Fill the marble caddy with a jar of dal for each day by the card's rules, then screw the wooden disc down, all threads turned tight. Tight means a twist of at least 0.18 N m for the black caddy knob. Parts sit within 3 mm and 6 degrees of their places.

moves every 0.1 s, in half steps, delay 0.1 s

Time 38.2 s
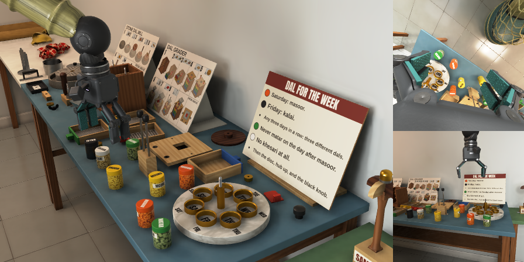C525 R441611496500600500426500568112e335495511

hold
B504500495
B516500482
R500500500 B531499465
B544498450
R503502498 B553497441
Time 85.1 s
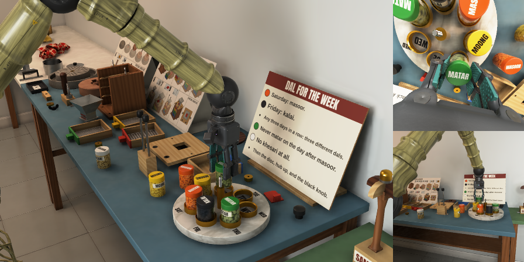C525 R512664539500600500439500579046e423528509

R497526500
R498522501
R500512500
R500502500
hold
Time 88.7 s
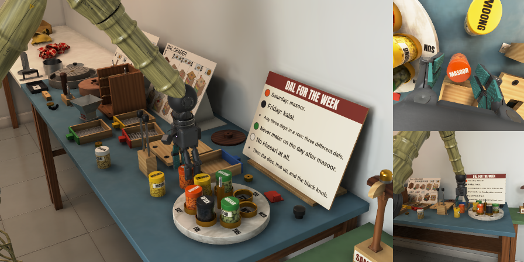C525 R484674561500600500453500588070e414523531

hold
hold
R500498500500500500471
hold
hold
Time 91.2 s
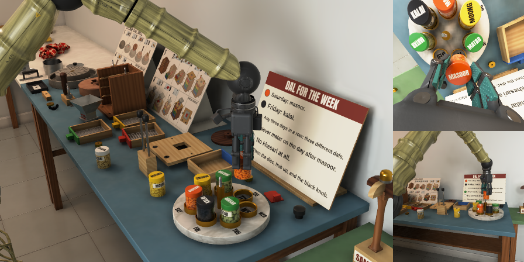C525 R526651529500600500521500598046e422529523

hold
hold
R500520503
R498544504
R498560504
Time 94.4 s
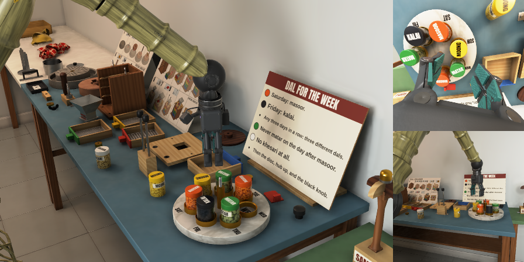C525 R505650537501600500495500600070e410518521

R404522531498468501500
R405522532498468501500
R407522533501468502500
R407526533501470502500
R411532530501474502500
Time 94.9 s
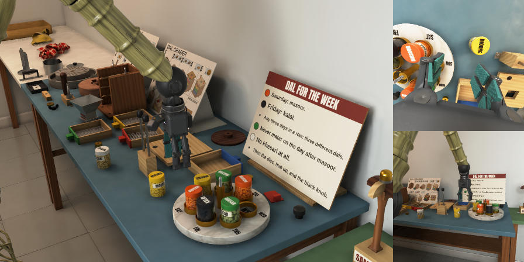C525 R477657547501600500463500593070e399511520

R423534526500482503500
R449532518
R473528510500498500500
R490516503
hold
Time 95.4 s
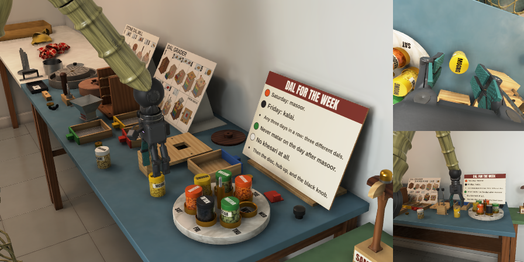C525 R462665552500600500453501588070e396509524

R500498500
hold
R501506502
R501520502
R501532502
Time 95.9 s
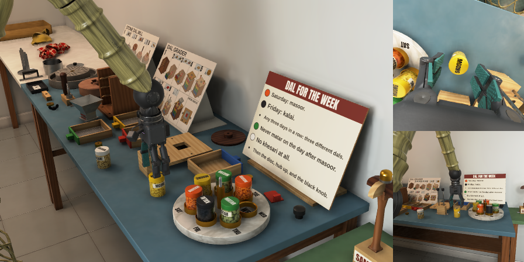C525 R462666552500600500453500588070e396510524

R500540500
R500536500
R500528500
R500518500
R498508501
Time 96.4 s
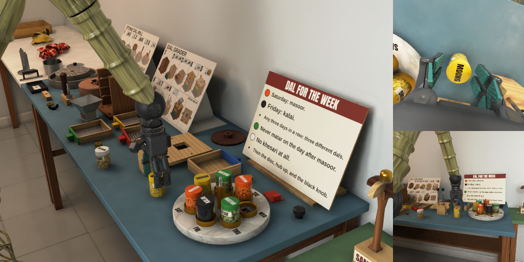C525 R462675552500600500453500588070e403514527

hold
hold
R500500500
hold
hold
R499500498
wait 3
R500500500500500500471
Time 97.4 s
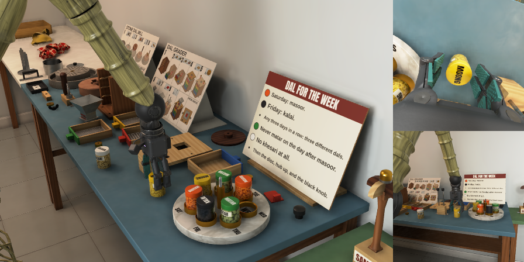C525 R462676552500600500453500588070e404515527

hold
hold
hold
hold
hold
R498490501
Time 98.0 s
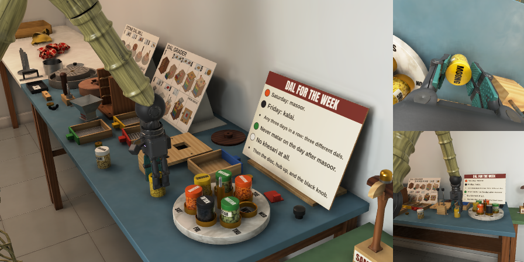C525 R462676552500600500453500588046e404515527

R500468500
R503440498500498500500
R511414492500496500500
R525404484500492500500
R546408474501482502500
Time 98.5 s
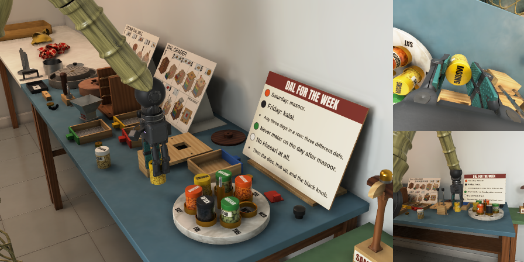C525 R463664551501600500452500588046e396510522

R563424464500476503500
R579444455498474501500
R585458450500472500500
R588468448500472500500
R592472446499474498500
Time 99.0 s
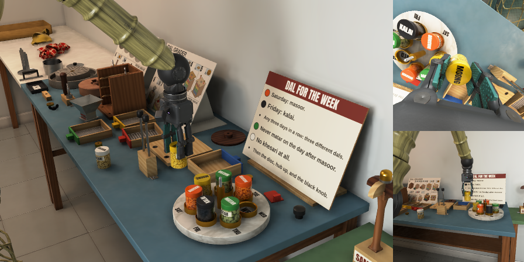C525 R483645539499600500432499574046e397508505

R593474447499474498500
R591474451500472497500
R591474449502472499500
R592478446500472500500
R591492449499474498500
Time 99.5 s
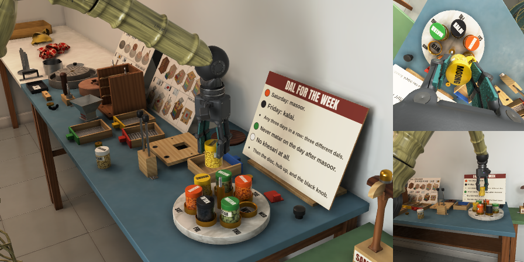C525 R508638524499600501416499554046e409517489

R585512453499476498500
R572544460499478498500
R550564471500484497500
R525562487
R506542498
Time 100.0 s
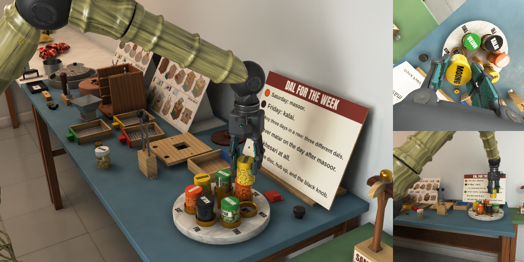C525 R527647513499600500407499537046e424531482

R497518502
hold
R498498501
hold
hold
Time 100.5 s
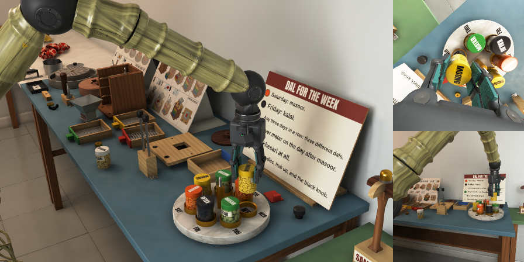C525 R527651513500600500407500538046e426534482

hold
R498496504
R498496504
hold
hold
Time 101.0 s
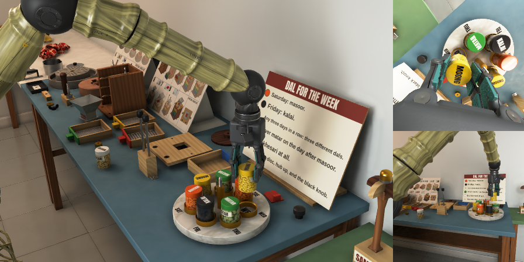C525 R527651513500600500407500538046e426534482

hold
R498520501
R497542500
R498560501
R500562500
R498552501
